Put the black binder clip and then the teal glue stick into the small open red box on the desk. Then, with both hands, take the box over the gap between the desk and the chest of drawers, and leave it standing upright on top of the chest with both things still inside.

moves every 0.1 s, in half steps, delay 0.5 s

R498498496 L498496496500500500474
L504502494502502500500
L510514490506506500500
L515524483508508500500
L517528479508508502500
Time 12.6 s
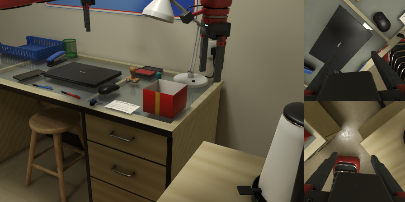C524 R538576450500600500527500404080e499500421 L425577606500600500527500404080e422504557

L515528475506508502500
L515528477506508502500
L513528480506508502500
Re504502504 L512522486508506500500e499562470
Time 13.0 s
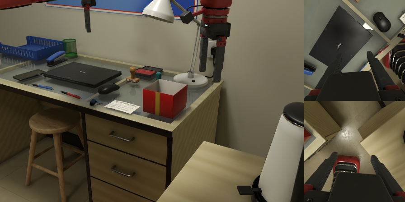C524 R539576450500600500527500404080e499500421 L426578605500600502525502403054e422504555

L508510496510502500500e471588483
L508510490506504500500e444602496
L511522472500508502500e446582500
L509530464496510500500e460556497
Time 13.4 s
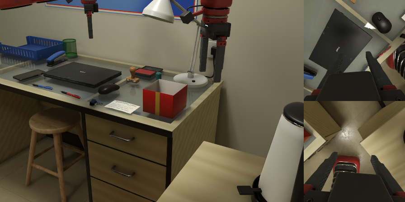C524 R539576450500600500527500404080e499500421 L430584602499600506520506402054e426509549

R498498498 L507526470498508500500e476536495
L505518478e480526497
R498498498 L507514482500504500500e482524499
L505516482500504500500e482524497
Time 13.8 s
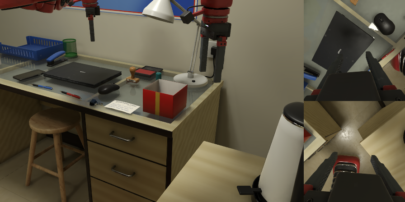C524 R539576450500600500527500404080e499500421 L431587600499599511518511402054e422521545

L505516482502504500500e482524497
L507520478502506500500e478528495
L512536456500510500500e462546495
L516560427496514498500e446566492
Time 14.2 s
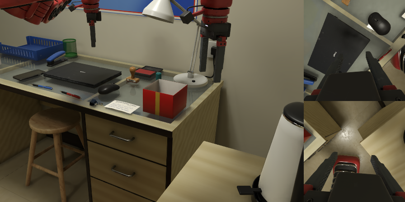C524 R539576450500600500527500404080e499500421 L433591596499600510513510401054e415529544

L515572401494516498500
L512572390492518498500
L508568386490518498500
L506564384488518498500
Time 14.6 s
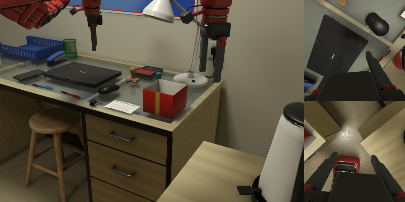C524 R539576450500600500527500404080e499500421 L435595592498599511510511401054e411534543

L504558384488518498500
L500554382490518500500
L500548386492520500500
L502542392494518500500e483528463
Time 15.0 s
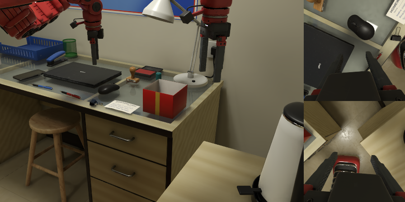C524 R539576450500600500527500404080e499500421 L438608576499600508500508400054e401545540

L501532418496514500500e489516472
L500522442496510500500
L501508470498506500500
hold
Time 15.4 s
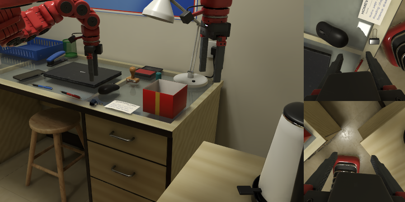C524 R539576450500600500527500404080e499500421 L439619555500600503489503401054e394554534

hold
hold
hold
hold
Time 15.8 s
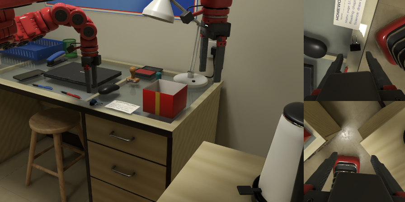C524 R539576450500600500527500404080e499500421 L439625541500600500480501402054e391558528

hold
L498496498
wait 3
L498514500
L500534502500498500500
L500558502500496500500
L500568502
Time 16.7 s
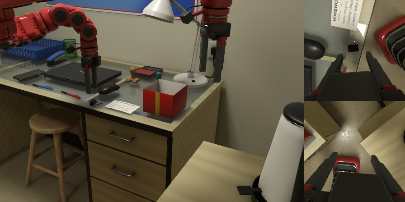C524 R539576450500600500527500404080e499500421 L439625540500600500479500402054e391559527

L500558500500498498500
L498540500
L498518500
hold
hold
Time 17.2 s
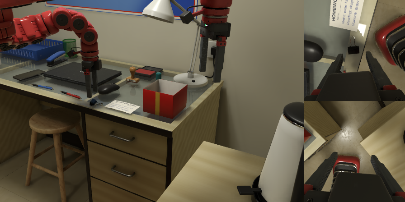C524 R539576450500600500527500404080e499500421 L439630540500600500481500402054e392561526

L500498498502500500460
L500498498502500500460
L500498498500500500460
L498498500500500500464
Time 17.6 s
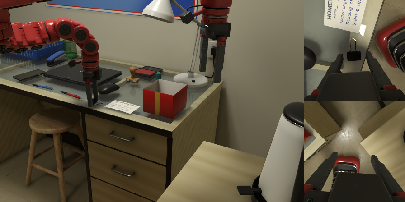C524 R539576450500600500527500404080e499500421 L439639540500600499481499402054e392566524

hold
hold
hold
hold
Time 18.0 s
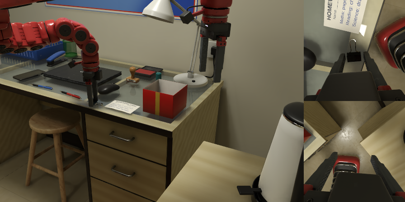C524 R539576450500600500527500404080e499500421 L439640540500600500481500402036e392566524

L504488498
L512476498
L536456497
L560442494
L586430493500502498500e585462517
L602428491e596454513
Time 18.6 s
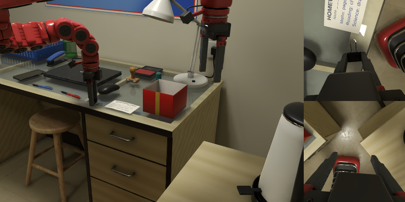C524 R539576450500600500527500404080e499500421 L439640541500600500481500402031e392566524

L610426488e610450506
L612426486502502500500
L612432486
L618436484502504500500
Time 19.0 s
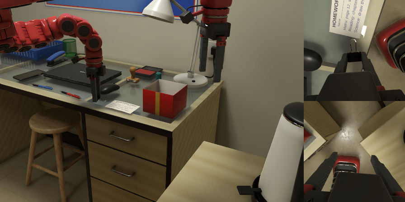C524 R539576450500600500527500404080e499500421 L445633540500600500481500402031e397564525

L620448484502504500500
L621462482502504500500
L621478482
L615490482502504500500
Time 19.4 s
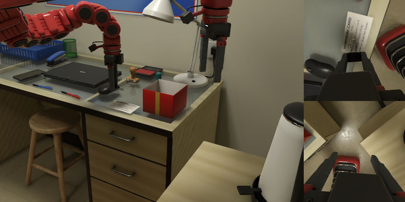C524 R539576450500600500527500404080e499500421 L464621539501600500480500402031e415555527

L590498487e614454434
L560502490e586454449
L528502497504502498500
hold
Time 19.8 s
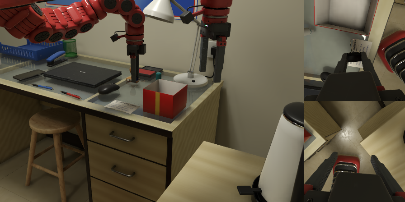C524 R539576450500600500527500404080e499500421 L486611536500600500478500402031e439548520

L498500504
hold
hold
hold
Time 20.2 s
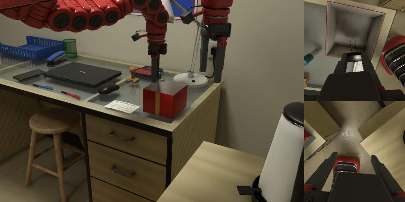C524 R539576450500600500527500404080e499500421 L504611533500600499476499403031e461539508

hold
L496510498
L494526498
L494552498
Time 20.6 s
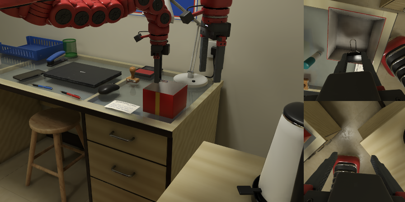C524 R539576450500600500527500404080e499500421 L505611533500600500476500403031e463538507

L496570498
L498582498500500500500
L498584500
L500576500
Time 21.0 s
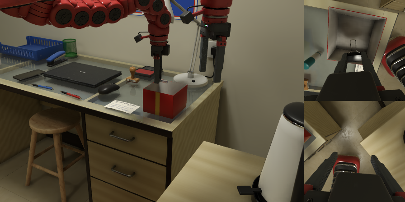C524 R539576450500600500527500404080e499500421 L505612533500600500476500403031e463538507

L500566500
L496546498
L500522500500500498511
L498508498
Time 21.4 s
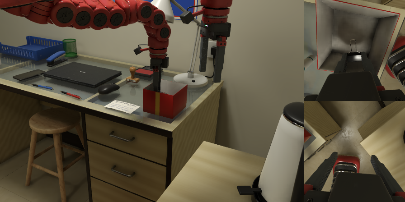C524 R539576450500600500527500404080e499500421 L505626533499600500476499403031e464542507

hold
hold
hold
L496496498
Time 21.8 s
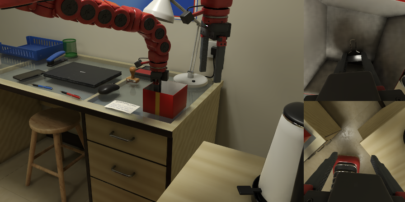C524 R539576450500600500527500404080e499500421 L505637533499600500476500403031e468545509

hold
hold
hold
hold
hold
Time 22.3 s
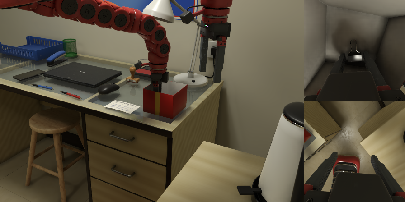C524 R539576450500600500527500404080e499500421 L505638533500600500476500403042e468545510

L494496496
L494494494
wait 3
L496482498
L494464498
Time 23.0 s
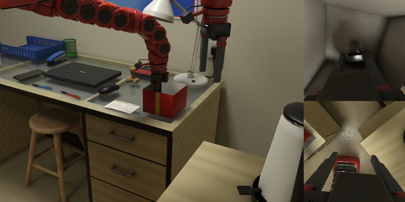C524 R539576450500600500527500404080e499500421 L505638533500600500476499403042e468545510

L496432496
L496410496
L500398498500500496500
L500404500500500490500
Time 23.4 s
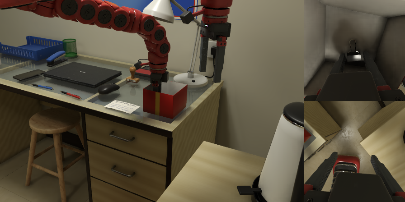C524 R539576450500600500527500404080e499500421 L505638533500600500476500403042e467545509

L504424508499500480500
L503444518499498474506e474454495
L497466532497494472500e480442515
Re502502502 L493482530495494476500e489428534
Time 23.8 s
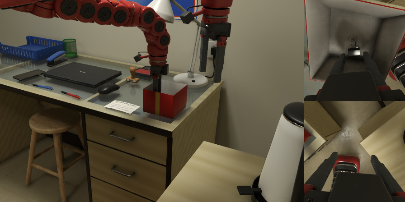C524 R539576450500600500527500404080e499500421 L505628533501600500476500403042e467540505

L485498527493494480500e488422560
L491496522495498478500e477424579
R496496500 L488488544495498472500e454438606
L480486565493496464500e432468622
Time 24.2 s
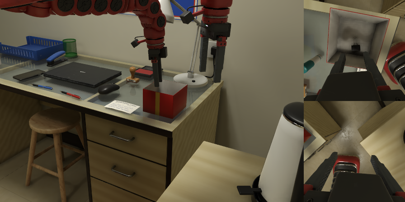C524 R539576450500600500527500404080e499500421 L506614534511599499476502403042e463530502

L467492593491490462500e422502621
R496498500 L464498605489486462500e427534601
R498498498 L470504611491486466500
L480506605495488470500
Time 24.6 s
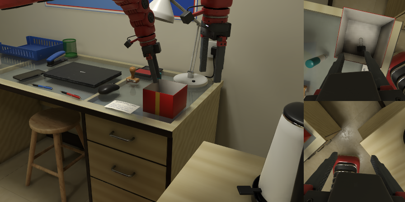C524 R539576450500600500527500404080e499499421 L505612540526597497480502402048e460516511

L495502584499490476500
L500502556501492482500
L503498528
hold
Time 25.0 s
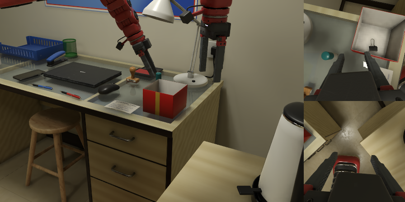C524 R538576450500600500527500404080e499499421 L501611554547588493485501401048e447513532

hold
R498498498
hold
hold
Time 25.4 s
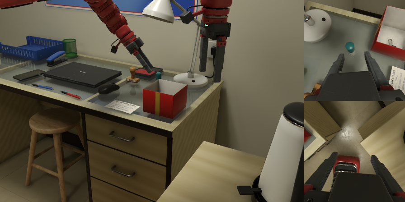C524 R539576450500600500527500404080e499499421 L499612570560580495492500400048e441524540

hold
L500498498
L502498500
hold
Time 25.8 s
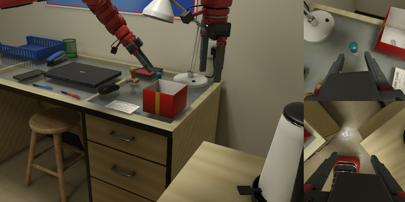C524 R539576450500600500527500404080e499499421 L499612572561579496493500400048e440525540

hold
hold
L504504500
L514516498
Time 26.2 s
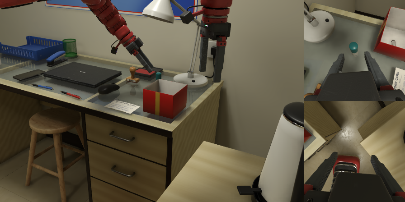C524 R539576450500600500527500404080e499499421 L499613572561579496493500400048e440525540

L526534497
L536546495
L536552495
L536544495498498498500
L526532495
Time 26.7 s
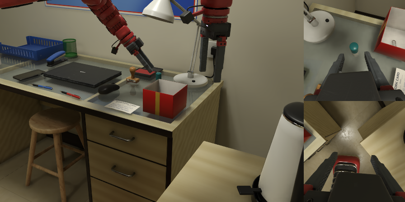C524 R539576450500600500527500404080e499499421 L500613572561579496493500400048e441526540

L516518495
L506508496
hold
hold
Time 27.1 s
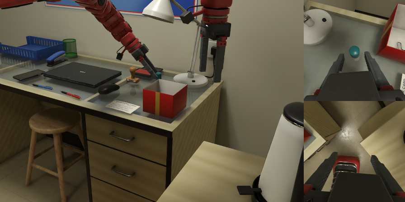C524 R539576450500600500527500404080e499499421 L506621572561579495492500400048e444535540

L498496498502500500472
hold
L498498498
hold
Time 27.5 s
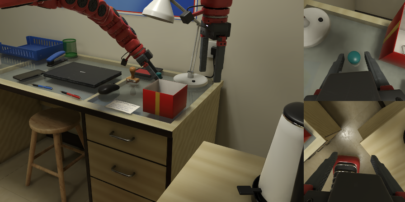C524 R539576450500600500527500404080e499499421 L510626571562579495493499400048e444543540

hold
hold
hold
L498496498500500500495
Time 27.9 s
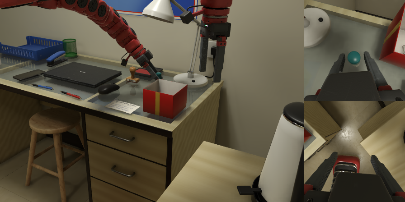C524 R539576450500600500527500404080e499499421 L510626571562579496493500400037e444543540

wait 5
Le496520494
Le490532488
Le486540488
Le484538493
Le484534497
Le484532499
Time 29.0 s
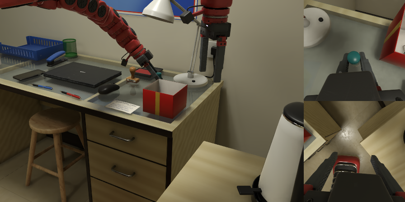C524 R539576450500600500527500404080e499499421 L510626572562579496493500400024e444543540

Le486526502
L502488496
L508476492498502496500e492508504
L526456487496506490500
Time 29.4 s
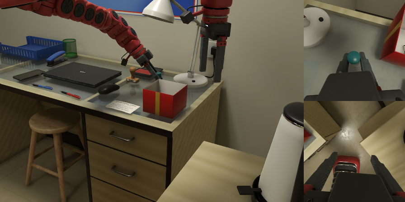C524 R539576450500600500527500404080e499499421 L510626572561579496493500400024e442549538

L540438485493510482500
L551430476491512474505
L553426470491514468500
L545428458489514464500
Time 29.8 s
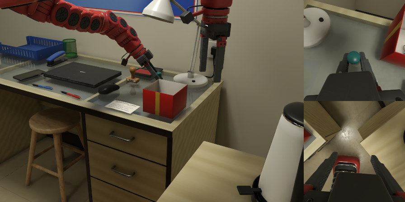C524 R539576450500600500527500404080e499499421 L510626572561579496493500400024e438554537

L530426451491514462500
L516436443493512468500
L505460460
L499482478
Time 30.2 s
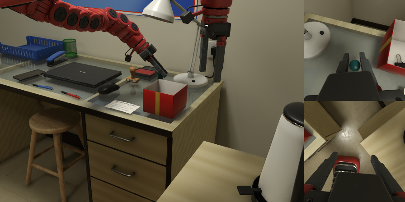C524 R539576450500600500527500404080e499499421 L516617569568573490488497401024e438553539

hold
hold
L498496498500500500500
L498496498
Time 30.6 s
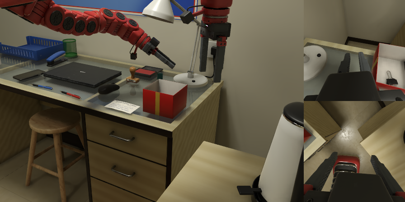C524 R539576450500600500527500404080e499499421 L523604561580557481479496402019e433558539

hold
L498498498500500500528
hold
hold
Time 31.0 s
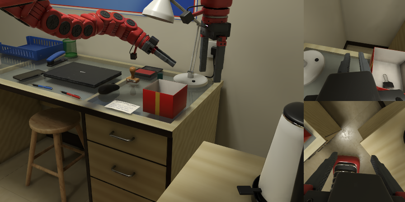C524 R539576450500600500527500404080e499499421 L523603559582554479478495403019e432560538

hold
L498498498
L486506506502498504500
L469518519506496508500
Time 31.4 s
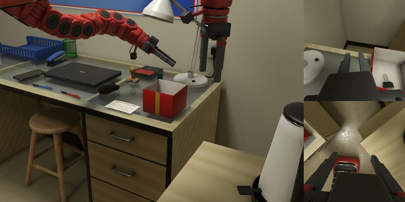C524 R539576450500600500527500404080e499499421 L523602559581554479478495403021e432560538

L441532538508492514500
L420546551509490518500
L422564551509492522500
L441574540507496520500
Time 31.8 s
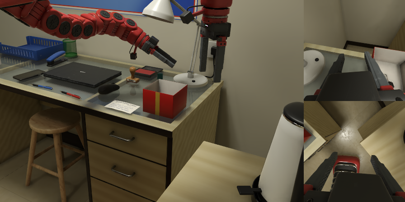C524 R539576450500600500527500404080e499499421 L523603559581554479478495403047e432560538

L479576521507498516500
L510566506
L524548495502500506500
L522526495
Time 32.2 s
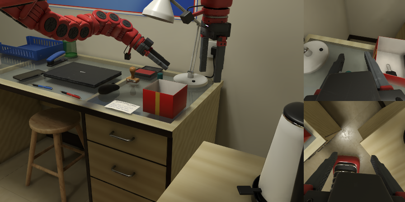C524 R539576450500600500527500404080e499499421 L514608565578561485482498402047e427561539

L510510496
hold
hold
L498496496500500500472
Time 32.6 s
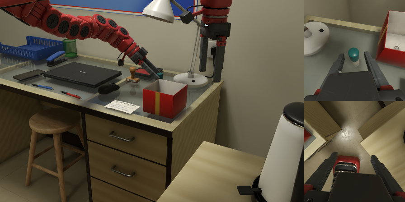C524 R539576450500600500527500404080e499499421 L508622570572568488484500401047e429560541

L498498496
hold
hold
hold
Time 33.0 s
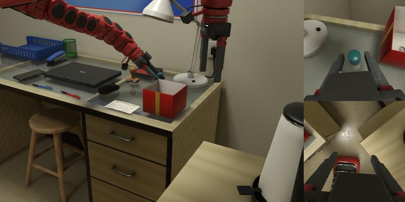C524 R539576450500600500527500404080e499499421 L512626570571569488484500401047e434557543

hold
hold
hold
hold
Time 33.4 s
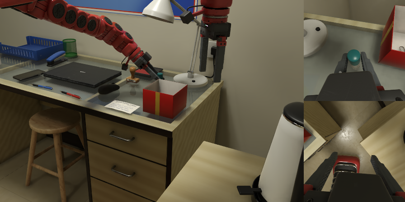C524 R539576450500600500527500404080e499499421 L512626570571569488484500401024e434556543

hold
L500494496
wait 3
L500486494
L504474490502498498500
L511454478504500496500
L523436463504500492500
